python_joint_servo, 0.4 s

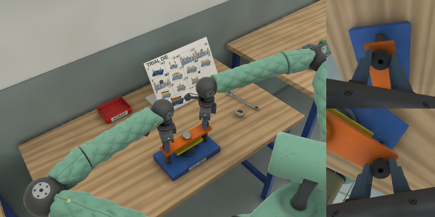R joints -66 145 79 119 108 -84 -155, 623 -39 153, 0 0 -100, 82 -57 0, 29. L joints 112 52 -98 127 -74 89 154, 586 176 153, 0 -1 -100, 98 -18 0, 29. Torso joints 498. Base. Camera -199 479 1147, 68 -27 -68, -42 -91 -7
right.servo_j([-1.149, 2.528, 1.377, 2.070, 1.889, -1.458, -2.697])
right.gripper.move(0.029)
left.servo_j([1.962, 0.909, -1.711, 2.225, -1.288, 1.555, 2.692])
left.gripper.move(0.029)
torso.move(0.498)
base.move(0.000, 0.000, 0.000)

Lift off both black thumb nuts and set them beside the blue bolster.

right.servo_j([-1.148, 2.530, 1.377, 2.070, 1.890, -1.457, -2.694])
right.gripper.move(0.000)
left.servo_j([1.963, 0.908, -1.711, 2.225, -1.287, 1.555, 2.694])
left.gripper.move(0.000)
